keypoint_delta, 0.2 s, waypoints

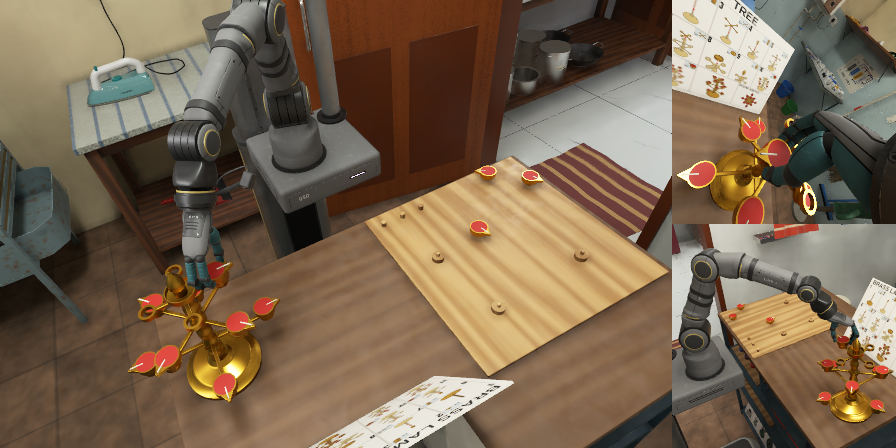R -276 568 470, 0 100 0, -19 0 -98, 36, tips 13 14 104, 18 62 105, 3 62 105. Base. Camera 830, -9 71 70, 99 12 0

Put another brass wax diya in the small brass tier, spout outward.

R500500500500499495501499504t500499500i500500500m500500500 B500500500
